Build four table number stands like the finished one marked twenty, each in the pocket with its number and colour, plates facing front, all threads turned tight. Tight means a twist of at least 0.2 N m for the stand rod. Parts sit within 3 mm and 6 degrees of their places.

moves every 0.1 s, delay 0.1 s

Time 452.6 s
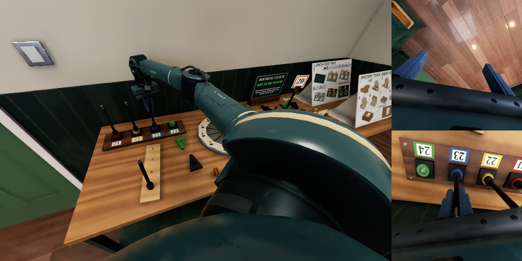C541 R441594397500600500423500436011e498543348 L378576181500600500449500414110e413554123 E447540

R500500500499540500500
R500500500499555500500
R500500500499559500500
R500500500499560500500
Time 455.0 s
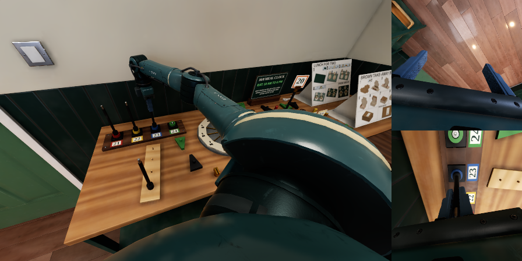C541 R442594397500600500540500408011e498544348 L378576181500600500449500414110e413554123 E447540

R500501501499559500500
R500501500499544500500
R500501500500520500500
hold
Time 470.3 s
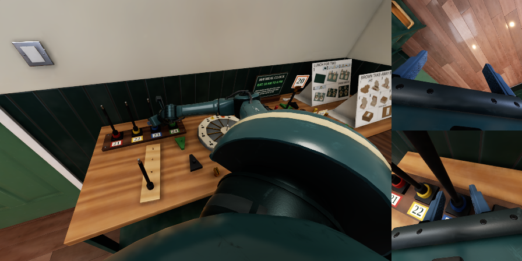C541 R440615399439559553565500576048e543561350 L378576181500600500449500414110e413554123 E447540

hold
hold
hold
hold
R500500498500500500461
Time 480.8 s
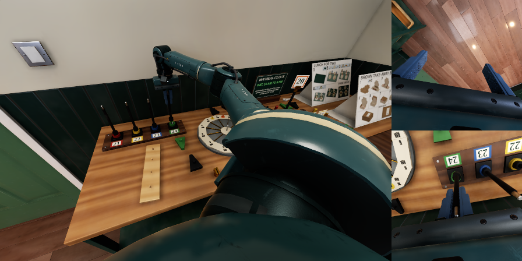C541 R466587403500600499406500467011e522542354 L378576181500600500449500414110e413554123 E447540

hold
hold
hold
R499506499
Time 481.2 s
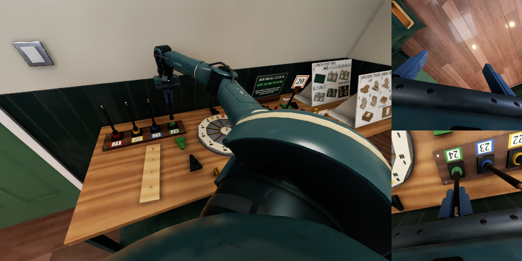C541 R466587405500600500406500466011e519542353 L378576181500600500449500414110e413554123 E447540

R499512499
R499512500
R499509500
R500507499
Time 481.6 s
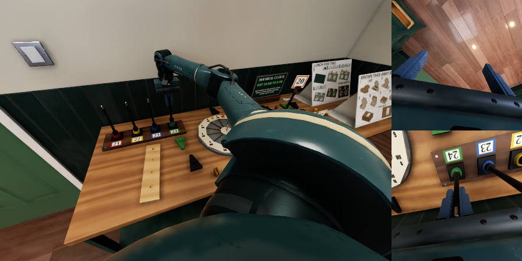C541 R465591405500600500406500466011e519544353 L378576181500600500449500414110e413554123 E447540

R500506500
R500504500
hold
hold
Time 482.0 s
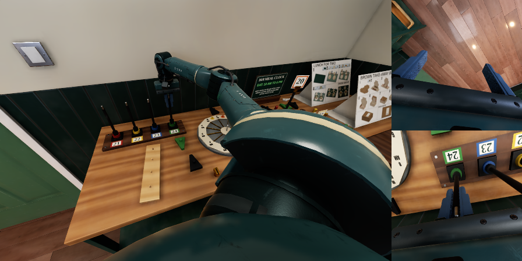C541 R465593405500600500406501466011e519544354 L378576181500600500449500414110e413554123 E447540

R500503501499523500500
R500503501499547500500
R500503500499556500500
R500503499499557500500
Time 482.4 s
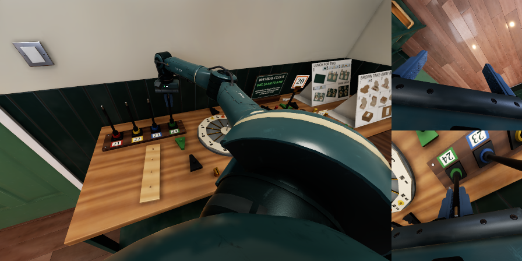C541 R465593405500600500401500510011e519544354 L378576181500600500449500414110e413554123 E447540

R500503499499556500500
R500503499499557500500
R500503499498557500500
R499504499498556501500
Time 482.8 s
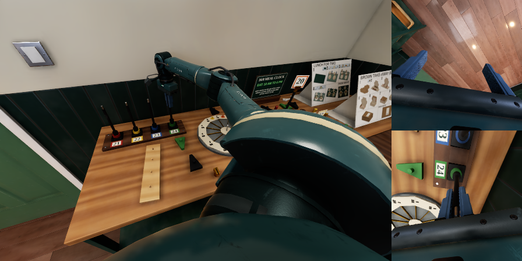C541 R465593405501600501442500581011e520545354 L378576181500600500449500414110e413554123 E447540

R499504499499557501500e501499501
R499501500499558500500
R499501500499557500500
R499501500499557500500
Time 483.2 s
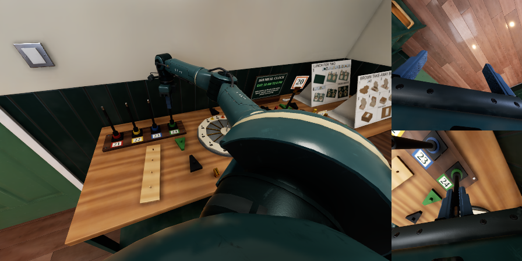C541 R465594405500600500524500597011e519546353 L378577181500600500449500414110e413555123 E447540

R500501500499556500500
R500501500499556500500
R500502500499556500500
R500501500499556501500
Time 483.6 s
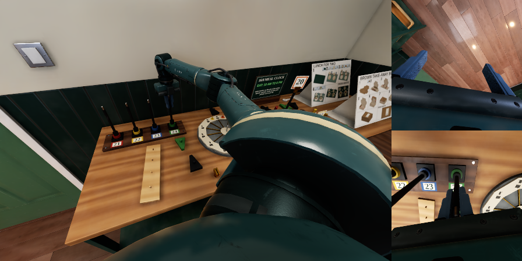C541 R465594405501600500589499547011e519546353 L378577181500600500449500414110e413555123 E447540

R500502500499556501500
R500502500499557501500
R499502500499556500500
R499502501499556501500
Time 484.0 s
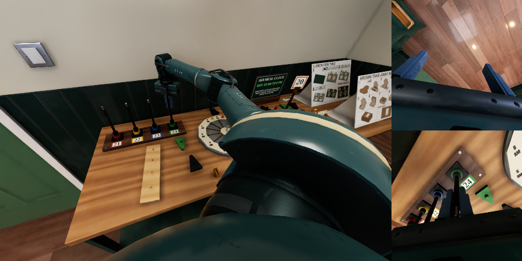C541 R465594405501600501593500464011e520547354 L378577181500600500449500414110e413555123 E447540

R500502500499556501500
R500502500499556501500
R499502501499556501500
R499502501499557501500
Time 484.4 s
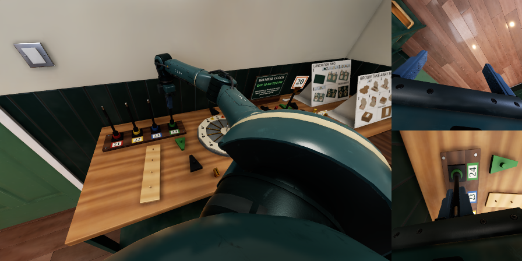C541 R465594405501600500535500406011e519547353 L378577181500600500449500414110e413555123 E447540

R499502500499557501500
R499502500500553501500
R499502500500532501500
R499502501500511501500
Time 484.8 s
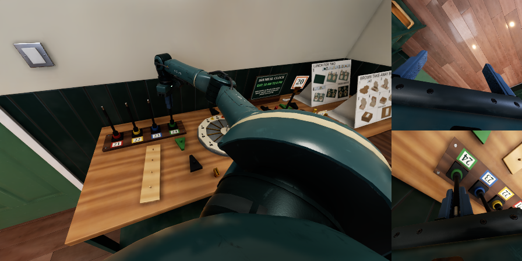C541 R465594405501600500458501409011e519548353 L378577181500600500449500414110e413555123 E447540

R500502501500502501500
hold
hold
R500500500500500500500
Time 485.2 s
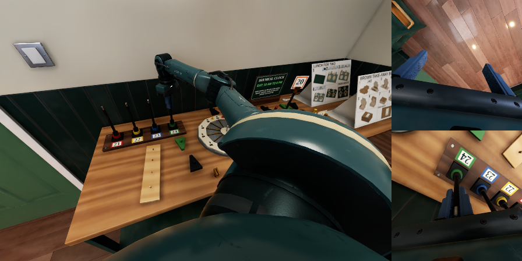C541 R465594405501600500454500411011e519548353 L378577181500600500449500414110e413555123 E447540

hold
hold
hold
R500500500500500500510
R500500500500500500508
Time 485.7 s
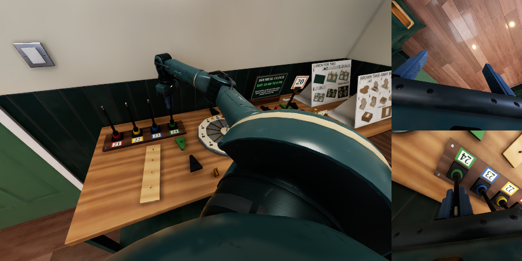C541 R465594405501600500454500411011e519548353 L378577181500600500449500414110e413555123 E447540

hold
hold
R500500500500498500500
R500501500500479501500
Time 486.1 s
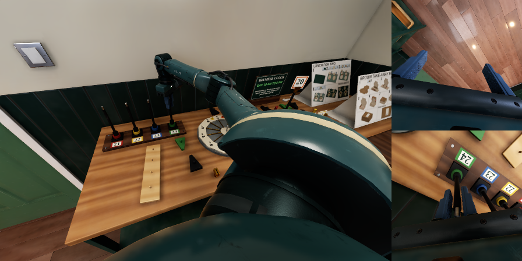C541 R465594405501600500454500411019e519548353 L378577181500600500449500414110e413555123 E447540

R499501500500456501500
R500501501501443501500
R499500500501441501500
R500500500501441500500
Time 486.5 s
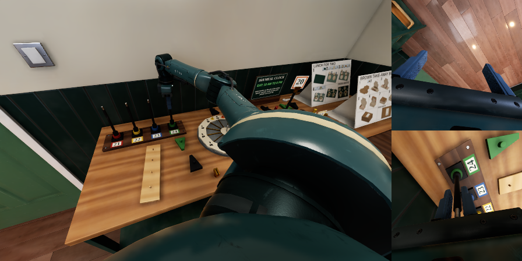C541 R465594405500600500519500402019e519548353 L378577181500600500449500414110e413555123 E447540

R500500500501441500500
R500500500501441500500
R500500500500440500500
R500500500500440500500
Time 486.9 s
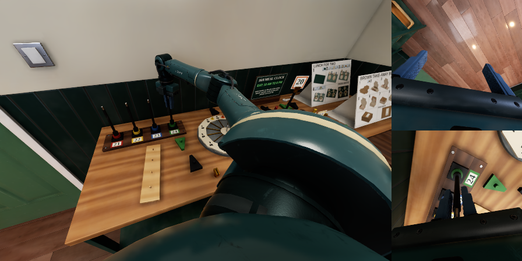C541 R465594405500600500588500453019e520547353 L378577181500600500449500414110e413555123 E447540

R500500500501440500500
R500500500501440501500
R500500500500441500500
R500500500501440500500
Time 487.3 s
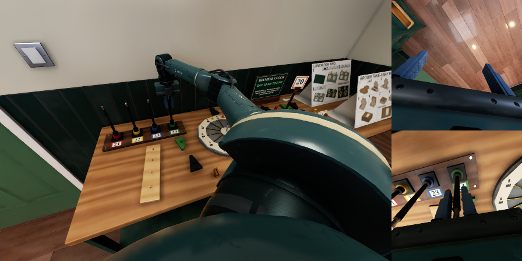C541 R465594405500600500592500540019e519547353 L378577181500600500449500414110e413555123 E447540

R500500500501441500500
R501500501501441500500
R500500500500441500500
R500500500500440500500
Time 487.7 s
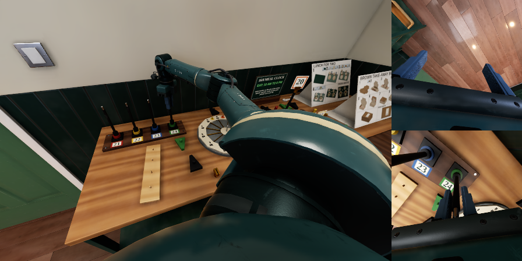C541 R465594405500600500526500597019e519546353 L378577181500600500449500414110e413555123 E447540

R500500500500440501500
R500500500500441501500
R500500500501441500500
R500500500501441500500
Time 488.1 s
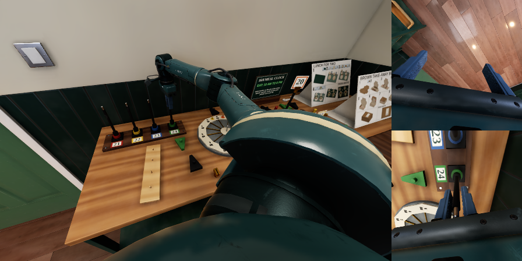C541 R465594405500600500440500580019e519546353 L378577181500600500449500414110e413555123 E447540

R500500500501441500500
R500500500501441500500
R500500500500441500500
R500500500500441500500
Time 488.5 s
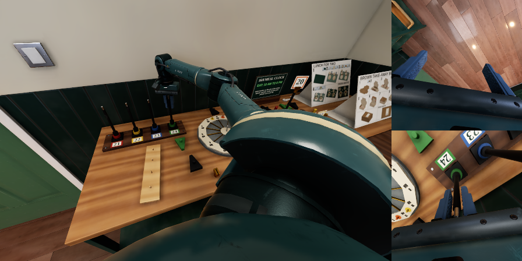C541 R465594405500600500400500504019e520546353 L378577181500600500449500414110e413555123 E447540

R500500500501442500500
R500500500501461500500
R500500500500484500500
hold
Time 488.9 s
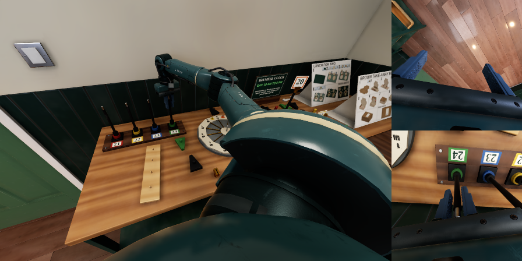C541 R465594405500600501420501440019e520545353 L378577181500600500449500414110e413555123 E447540

hold
R500500500500501500481
hold
hold
hold
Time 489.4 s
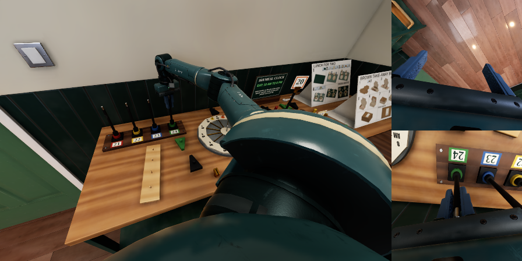C541 R465594405500600500420500439012e520545353 L378577181500600500449500414110e413555123 E447540

R500500500500501500500
R500500500499520500500
R500500500499544500500
R500500500499556500500
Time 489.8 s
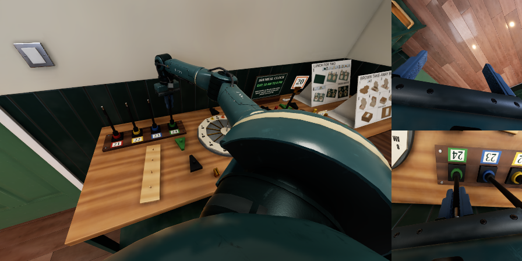C541 R465594405500600500414501449011e520545353 L378577181500600500449500414110e413555123 E447540

R500500500499559500500
R500500500499560501500
R500500499499559501500
R499500500499560501500
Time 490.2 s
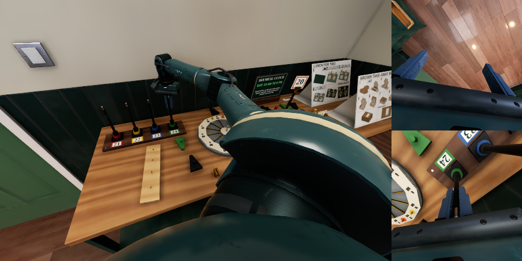C541 R465594405501600500406501533011e519546353 L378577181500600500449500414110e413555123 E447540

R499500500499560501500
R499500500499559501500
R499500500500559501500
R499500500500560501500
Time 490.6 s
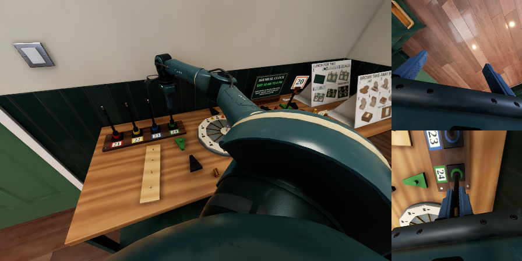C541 R465594405501600500467500594011e519546353 L378577181500600500449500414110e413555123 E447540

R499500500500559501500
R499500500500560501500
R499500501500559501500
R499500501500559501500
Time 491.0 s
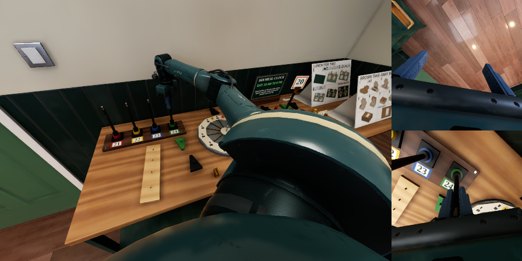C541 R465594405501600500554499584011e519547353 L378577181500600500449500414110e413555123 E447540

R499500501500559501500
R499500501501560501500
R499500501501560501500e503499501
R500500501500559501500
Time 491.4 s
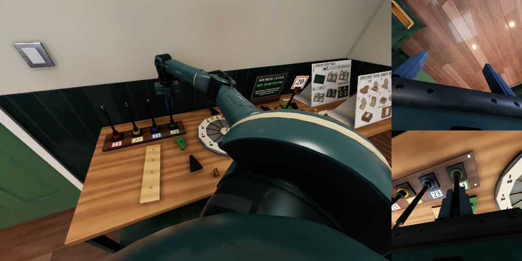C541 R465595405501600500599499511011e519548353 L378577181500600500449500414110e413555123 E447540

R500500501500559500500
R500500501500560500500
R500501501500560500500
R500501501500560500500
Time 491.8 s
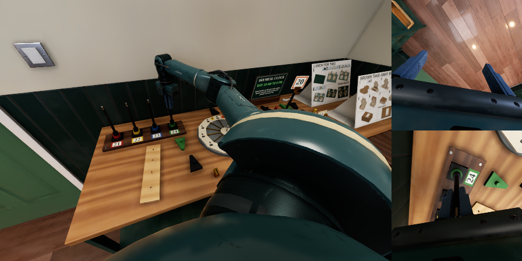C541 R465595405501600500571499429011e519548353 L378577181500600500449500414110e413555123 E447540

R500501501500559500500
R500501500500559500500
R500501500500558500500
R500500500499539500500
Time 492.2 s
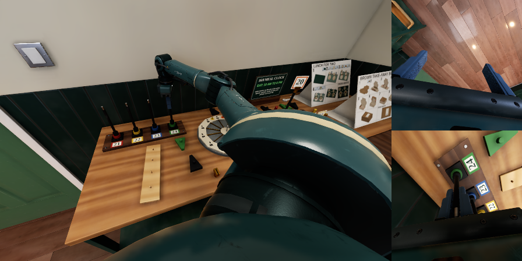C541 R465595405501600500489500401011e519548353 L378577181500600500449500414110e413555123 E447540

R500500500499516500500
hold
hold
R500500500500500501500
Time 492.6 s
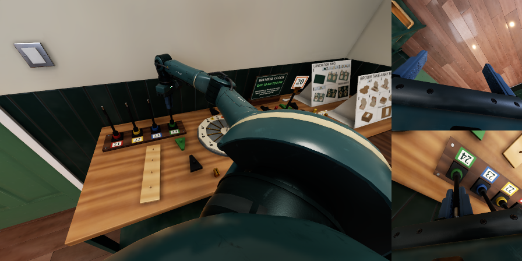C541 R465595405501600500455500411011e519549353 L378577181500600500449500414110e413555123 E447540

hold
R500500500500500500510
R500500500500500500508
hold
